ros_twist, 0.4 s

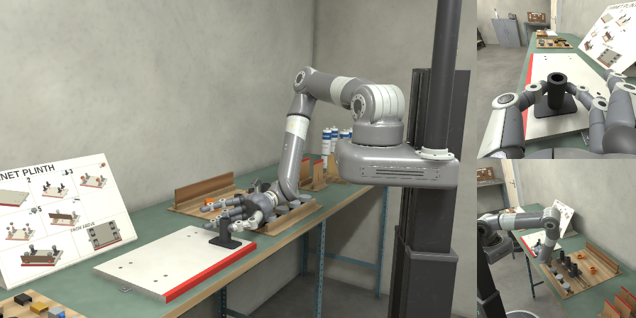R 478 28 69, 59 78 -21, 80 -60 1, 28, tips 0 -26 174, 30 94 177, 0 25 177, -30 95 176. Base. Camera 255 1284 535, 15 -97 -20, -99 -15 1

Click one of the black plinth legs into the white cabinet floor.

twist: {linear: {x: 0.001, y: -0.001, z: 0.001}, angular: {x: 0.00, y: 0.00, z: 0.00}}
gripper: {position: 0.030}
thumb: {thumb_x: 0.000, thumb_y: -0.086, thumb_z: 0.037}
index: {index_x: 0.000, index_y: 0.000, index_z: 0.000}
middle: {middle_x: 0.000, middle_y: 0.128, middle_z: 0.070}
ring: {ring_x: 0.000, ring_y: 0.000, ring_z: 0.000}
cmd_vel: {linear: {x: 0.000, y: 0.000}, angular: {z: 0.000}}
